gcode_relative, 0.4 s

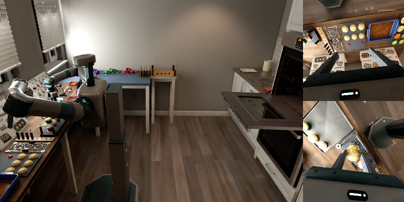R 485 -295 165, -1 0 -100, -70 72 1, 54. L 479 271 356, 33 -1 -94, 1 100 -1, 126. Base. Camera -367 1487 1057, -1 -91 -42, -100 1 1

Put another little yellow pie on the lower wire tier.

T1 G91 G1 X0.4 Y0.0 Z-28.5 A-0.1 B0.1 C0.0 S69.0
